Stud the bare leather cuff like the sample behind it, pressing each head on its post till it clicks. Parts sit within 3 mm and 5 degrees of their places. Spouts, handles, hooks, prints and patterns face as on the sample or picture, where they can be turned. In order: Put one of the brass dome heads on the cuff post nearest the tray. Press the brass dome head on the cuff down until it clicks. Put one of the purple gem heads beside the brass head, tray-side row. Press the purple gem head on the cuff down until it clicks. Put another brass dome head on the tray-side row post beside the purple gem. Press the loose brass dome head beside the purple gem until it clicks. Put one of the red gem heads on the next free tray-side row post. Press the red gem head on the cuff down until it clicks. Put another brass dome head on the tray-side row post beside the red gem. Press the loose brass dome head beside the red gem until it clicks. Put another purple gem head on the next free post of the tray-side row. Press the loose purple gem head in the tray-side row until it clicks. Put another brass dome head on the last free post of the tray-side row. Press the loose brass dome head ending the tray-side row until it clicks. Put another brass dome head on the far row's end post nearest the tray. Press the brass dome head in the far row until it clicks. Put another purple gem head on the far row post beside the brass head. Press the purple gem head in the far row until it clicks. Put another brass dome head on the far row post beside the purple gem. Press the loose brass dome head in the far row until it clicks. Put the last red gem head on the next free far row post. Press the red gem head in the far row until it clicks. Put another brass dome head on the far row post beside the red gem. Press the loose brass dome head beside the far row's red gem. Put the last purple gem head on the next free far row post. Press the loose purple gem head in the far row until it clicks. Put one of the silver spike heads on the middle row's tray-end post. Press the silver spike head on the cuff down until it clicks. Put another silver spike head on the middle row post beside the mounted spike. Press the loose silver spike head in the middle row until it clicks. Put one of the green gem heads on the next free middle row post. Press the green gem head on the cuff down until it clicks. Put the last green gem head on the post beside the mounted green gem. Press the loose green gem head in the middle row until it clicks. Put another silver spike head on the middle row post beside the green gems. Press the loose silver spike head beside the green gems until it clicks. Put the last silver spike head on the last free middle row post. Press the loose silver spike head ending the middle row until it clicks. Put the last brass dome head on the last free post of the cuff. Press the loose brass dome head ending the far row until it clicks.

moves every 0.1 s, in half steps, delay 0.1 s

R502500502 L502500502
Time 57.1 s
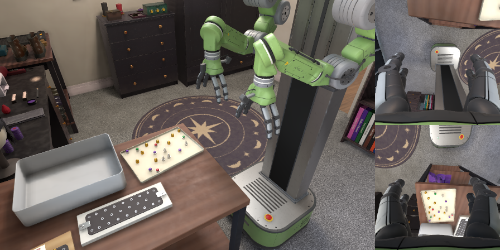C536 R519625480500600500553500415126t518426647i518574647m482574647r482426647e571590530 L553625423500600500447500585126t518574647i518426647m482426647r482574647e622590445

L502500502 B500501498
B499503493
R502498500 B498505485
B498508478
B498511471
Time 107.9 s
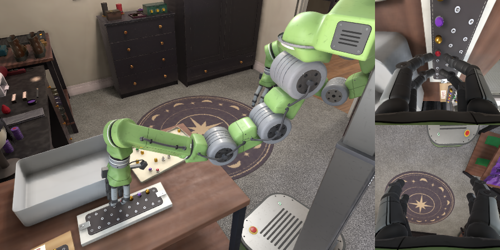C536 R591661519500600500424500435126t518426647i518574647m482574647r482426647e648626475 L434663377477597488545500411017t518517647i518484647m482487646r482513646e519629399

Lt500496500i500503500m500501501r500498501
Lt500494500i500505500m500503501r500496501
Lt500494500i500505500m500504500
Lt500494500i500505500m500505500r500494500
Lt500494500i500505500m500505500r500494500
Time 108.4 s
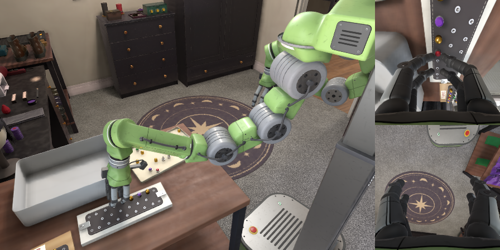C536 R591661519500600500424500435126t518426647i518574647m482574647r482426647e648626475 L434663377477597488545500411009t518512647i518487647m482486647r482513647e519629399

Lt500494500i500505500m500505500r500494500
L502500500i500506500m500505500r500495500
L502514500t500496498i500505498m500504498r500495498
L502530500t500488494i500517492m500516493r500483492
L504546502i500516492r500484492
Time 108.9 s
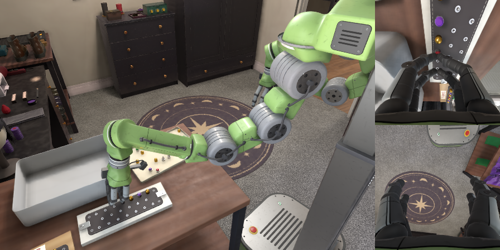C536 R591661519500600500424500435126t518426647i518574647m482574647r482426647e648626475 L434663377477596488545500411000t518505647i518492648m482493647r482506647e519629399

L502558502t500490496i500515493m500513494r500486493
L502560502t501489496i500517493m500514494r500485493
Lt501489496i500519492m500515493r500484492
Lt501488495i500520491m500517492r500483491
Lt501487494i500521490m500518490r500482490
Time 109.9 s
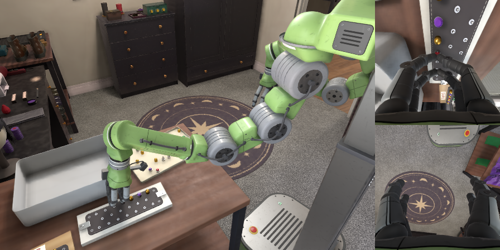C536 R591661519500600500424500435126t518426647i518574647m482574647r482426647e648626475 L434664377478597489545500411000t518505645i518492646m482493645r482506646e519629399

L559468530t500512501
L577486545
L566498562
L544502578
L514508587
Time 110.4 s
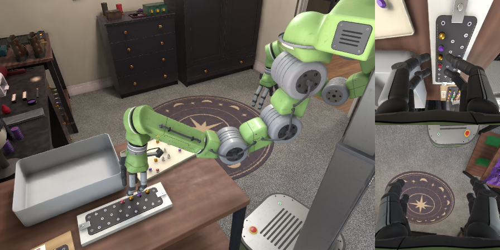C536 R591661519500600500424500435126t518426647i518574647m482574647r482426647e648626475 L446658385476596488545500411029t518523646i518478647m482478646r482522647e530633405

L491514591
L475510593
L469506591
L466504590
L468504585
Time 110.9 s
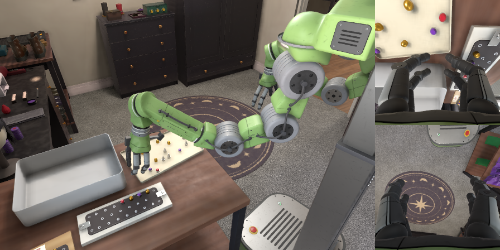C536 R591661519500600500424500435126t518426647i518574647m482574647r482426647e648626475 L444661412477597488546499411030t518523647i518478647m482478646r482523647e528634414

L475504569
L485506548
L494504525
hold
hold
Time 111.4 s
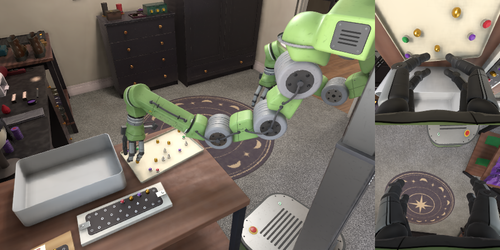C536 R591661519500600500424500435126t518426647i518574647m482574647r482426647e648626475 L438663428477597488546500411030t518523647i518478647m482478646r482523647e522631421

L502498498
hold
hold
hold
L502522500t500495500i500506500m500505500r500494500
L502542500t500489500i500510500m500510500r500490500
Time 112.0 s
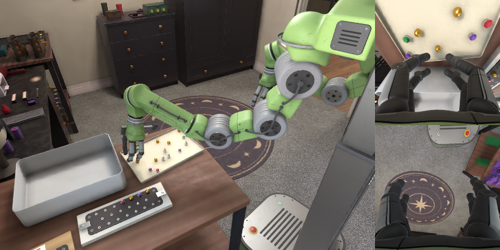C536 R591661519500600500424500435126t518426647i518574647m482574647r482426647e648626475 L437663428477597488545500411030t518523647i518478647m482478646r482523647e522632421

L502534500t500497499i500505499m500504499r500495499
L502514500t500499500i500502500m500501500r500498500
L502504500t500497500i500503500m500504500r500497500
Lt500496499i500505499m500504499r500495499
Lt500499500i500502500m500501500r500498500
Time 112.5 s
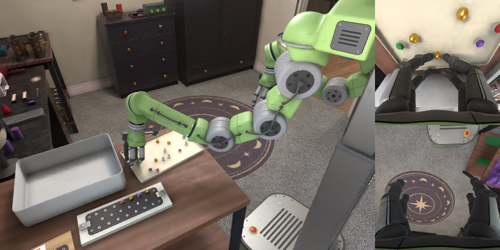C536 R591661519500600500424500435126t518426647i518574647m482574647r482426647e648626475 L437670428477597488545500411016t518517646i518484647m482483646r482516647e523635421

Lt500499500i500501500m500501500r500499500
Lt500496499i500505498m500505499r500495498
Lt500494498i500508497m500508497r500493497
Li500508497r500493497
hold
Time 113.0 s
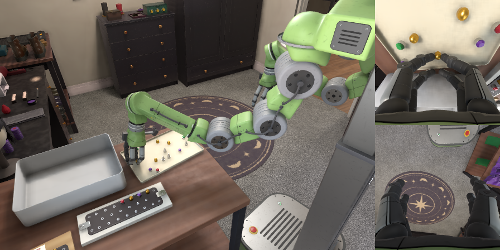C536 R591661519500600500424500435126t518426647i518574647m482574647r482426647e648626475 L437670428477597488545500411010t518513646i518487646m482488646r482511645e523635421

Lm500502500
hold
L502496500
L502488500
L504476498
L507464485
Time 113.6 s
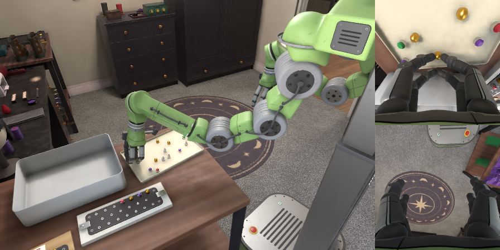C536 R591661519500600500424500435126t518426647i518574647m482574647r482426647e648626475 L437669428477597488545500411009t518513646i518488646m482493644r482507644e523634421

L513458471
L525468447
L533484424
L538494414
L538494414
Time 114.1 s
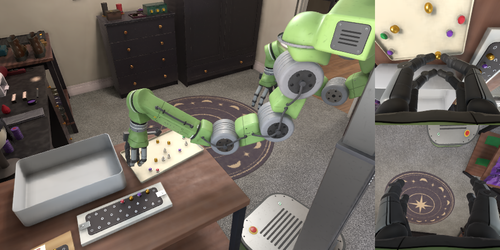C536 R591661519500600500424500435126t518426647i518574647m482574647r482426647e648626475 L443661415476597489545501411009t518513646i518488646m482493644r482507644e526634416

L534490414
L530486413
L514486412
L490490415e487482467
L461494425
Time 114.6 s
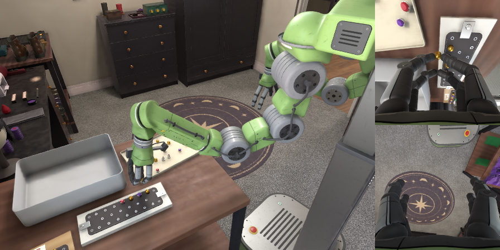C536 R591661519500600500424500435126t518426647i518574647m482574647r482426647e648626475 L450659393477597489545501411009t518513646i518488646m482493644r482507644e532635407

L438498440
L425500451
L424498459
L437502468
L456506478
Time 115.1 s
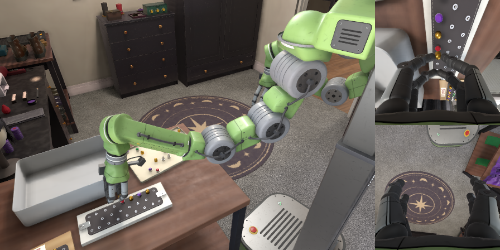C536 R591661519500600500424500435126t518426647i518574647m482574647r482426647e648626475 L434659377478597489545500411009t518513646i518488646m482493644r482507644e518627399

L479504490
hold
L502498502
hold
hold
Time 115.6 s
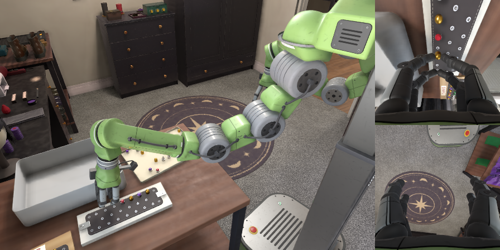C536 R591661519500600500424500435126t518426647i518574647m482574647r482426647e648626475 L427660373477597488545500411009t518513646i518488646m482493644r482507644e513624397

L502514502
L502528502
L502528502
L502516502
L502506500
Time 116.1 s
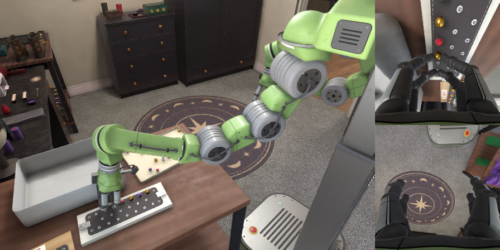C536 R591661519500600500424500435126t518426647i518574647m482574647r482426647e648626475 L427665374477597488545500411009t518513646i518488646m482493644r482507644e514626397

Lt500494498r500498500
hold
hold
hold
Lt500497499i500503499r500499499
L502496500t500500499i500501500m500501500r500501500
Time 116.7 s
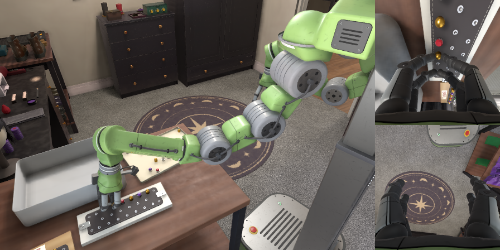C536 R591661519500600500424500435126t518426647i518574647m482574647r482426647e648626475 L427666374477597488545500411008t518513646i518489646m482493644r482507644e514626397

Lt500501500i500499500m500499500
L502496500t500502500i500498500m500498500r500502500
L504490500t500502500i500497500m500497500r500502500
L504482500i500498500r500502500
Li500498500m500495501r500505501
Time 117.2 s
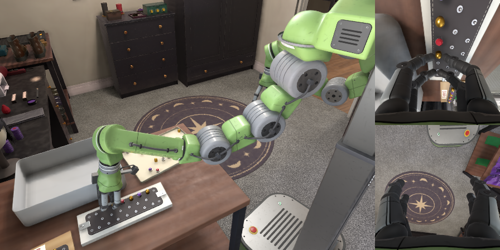C536 R591661519500600500424500435126t518426647i518574647m482574647r482426647e648626475 L427665374477597488545500411014t518516646i518486646m482491644r482509644e514626397

L502492500i500498500m500495501r500506501
Li500498501m500495502r500506502
hold
Lt500499500i500501500m500500501r500500501
Lt500496500i500505500m500504500r500496500
Lm500505500r500496500
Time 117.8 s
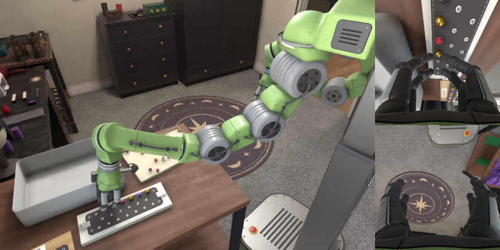C536 R591661519500600500424500435126t518426647i518574647m482574647r482426647e648626475 L427663374477597488545500411017t518516646i518484647m482485646r482515646e514625397

Lt500496500i500505500m500505500r500496500
Lt500496500i500505500m500505500r500496500
Li500505500m500505500r500496500
Lt500496500i500505500m500505500r500496500
Lt500496501i500505500m500504500r500496500
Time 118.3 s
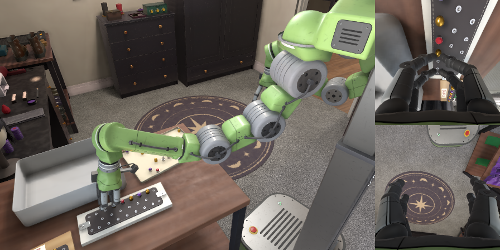C536 R591661519500600500424500435126t518426647i518574647m482574647r482426647e648626475 L427663374477597488545500411003t518510646i518491647m482492647r482509646e514625397

L502500500r500496500
L502516500t500496500i500501500r500496500
L502534500t500495497i500510495m500510495r500491496
L504548500
L504562500i500510496
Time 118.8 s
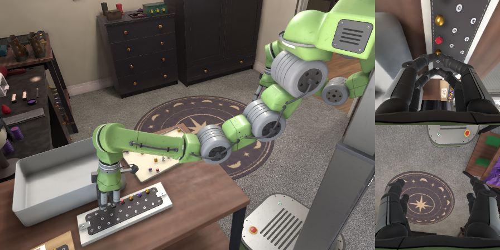C536 R592661519500600500424500435126t518426647i518574647m482574647r482426647e648626475 L427664374476596488545500411000t518507646i518493647m482494647r482507647e514626397

L502562500t500495498i500512495m500510495r500491495
Li500511496m500509496r500492496
L502560500
hold
L502552500t501497500i500508498m500506497r500494497
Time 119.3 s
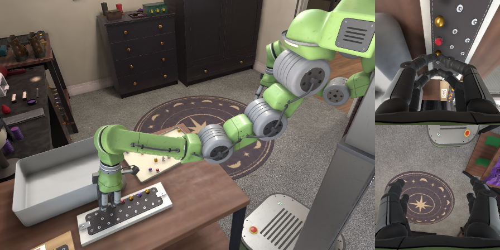C536 R592661519499600500424499435126t518426647i518574647m482574647r482426647e648626475 L427665374475596488545501411000t518507644i518492646m482495646r482507646e514626397

L502520502t500499500i500503499m500502499r500498499
L504484502t500501500i500500501m500499500r500501500
L515466505t500502500i500499500m500499500r500501500
L531458511t500503500i500496500m500497500r500503500
L563468528t500510501i500490500m500488500r500510500
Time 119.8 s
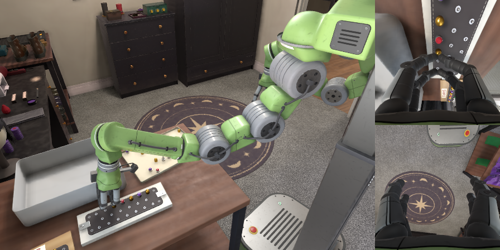C536 R590661519500600500424500435126t518426647i518574647m482574647r482426647e648626475 L428662374478597489545500411000t518508644i518492646m482493647r482508647e514625397

L589484544t501514502i500486501m500484500r500514500
L592498555
L581502565t501505501
L552506581t500502500
L527508596
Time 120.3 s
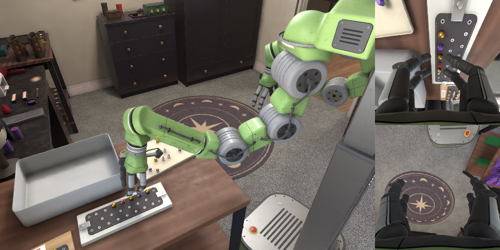C536 R591661519500600500424500435126t518426647i518574647m482574647r482426647e648626475 L448658387476596488545500411028t519522646i518479647m482478647r482521646e530634404

L516512605
L512514601
L510514579
L507512554
L504506526
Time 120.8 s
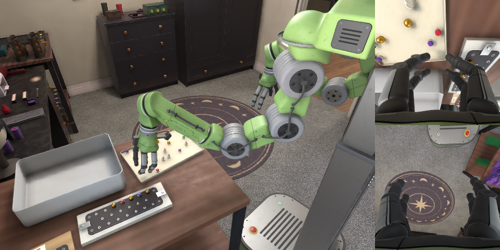C536 R591661519500600500424500435126t518426647i518574647m482574647r482426647e648626475 L452662412477596488546500411029t518523646i518478647m482477647r482522646e534637414

hold
hold
hold
L502500500
hold
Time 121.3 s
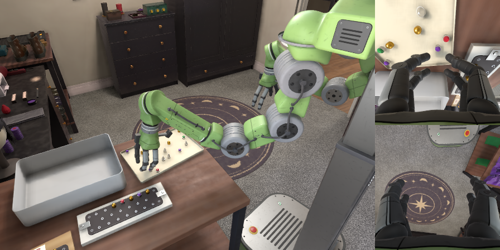C536 R591661519500600500424500435126t518426647i518574647m482574647r482426647e648626475 L452662416477597488545500411029t518523646i518478647m482477647r482522646e535637415

L502498500
hold
L502502500t500498500i500503500m500503500r500497500
L502522500t500493500i500506500m500508500r500492500
L502540500t500489500m500510500r500490500
L502532498t500496501i500506500m500505500r500495500
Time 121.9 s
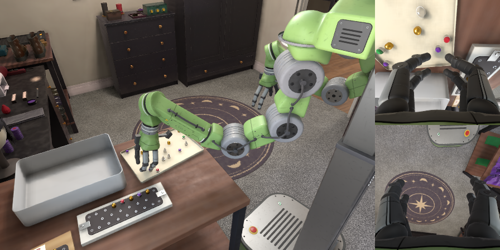C536 R591661519500600500424500435126t518426647i518574647m482574647r482426647e648626475 L452664416477597488545500411027t518522646i518479647m482478647r482521646e535638415

L502514498t500496500i500506500m500505500r500496500
L504504500t500498499i500505498m500505498r500496498
Lt500494498i500509497m500509497r500491497
Lt500499500i500502500m500502500r500499500
Lt500496499i500506498m500504499r500496499
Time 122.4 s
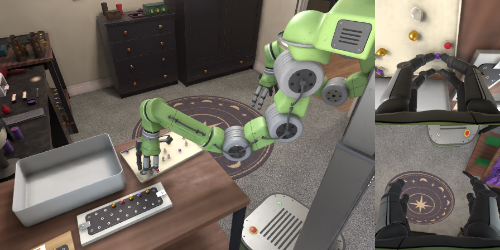C536 R591661519500600500424500435126t518426647i518574647m482574647r482426647e648626475 L452670416477597488545500411010t518513646i518487646m482490645r482511645e536641415

Li500507497m500503499r500497499
Lt500494498i500508497m500504498r500495498
Lm500503499
hold
Lm500503499
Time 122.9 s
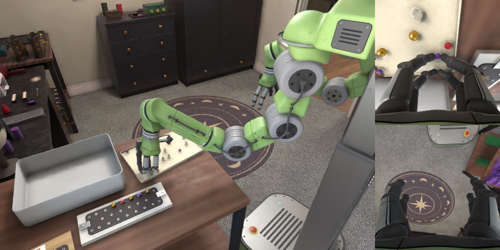C536 R591661519500600500424500435126t518426647i518574647m482574647r482426647e648626475 L452670416477597488545500411009t518513646i518488646m482493644r482507644e536641415

Li500508497
L502496500
L502488500
L502478498
L501464486
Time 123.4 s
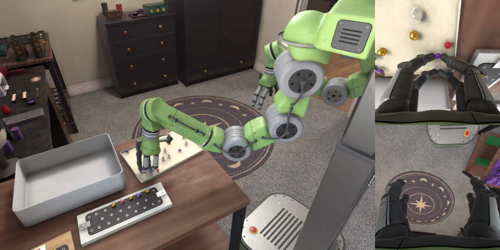C536 R591661519500600500424500435126t518426647i518574647m482574647r482426647e648626475 L452669416477597488545500411009t518512646i518488646m482493644r482507644e536640415

L499454468
L498462440
L496476414
L495484404
L489484405
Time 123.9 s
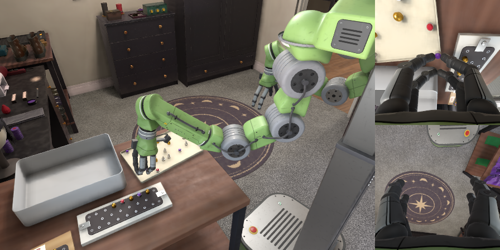C536 R591661519500600500424500435126t518426647i518574647m482574647r482426647e648626475 L451660403477597489545500411009t518513646i518488646m482493644r482507644e534636411

L471490412
L452496422
L434498436
L421498447
L415498454
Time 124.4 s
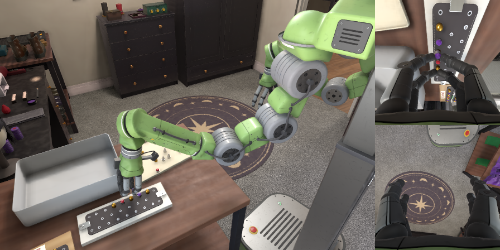C536 R591661519500600500424500435126t518426647i518574647m482574647r482426647e648626475 L443658382477597489545500411009t518513646i518488646m482493644r482507644e523631401

L418498462
L433502472
L454506482
L477504492
hold
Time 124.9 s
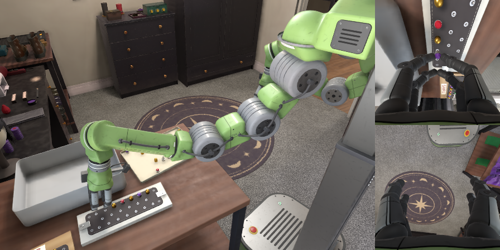C536 R591661519500600500424500435126t518426647i518574647m482574647r482426647e648626475 L422660370478597489545500411009t518513646i518488646m482493644r482507644e508620395

hold
L502498502
hold
hold
hold
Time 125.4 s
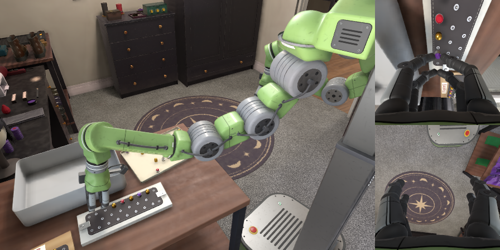C536 R591661519500600500424500435126t518426647i518574647m482574647r482426647e648626475 L421660370477597488545500411009t518513646i518488646m482493644r482507644e508620395

L502514500
L500528498
L500526498
L502516500
hold
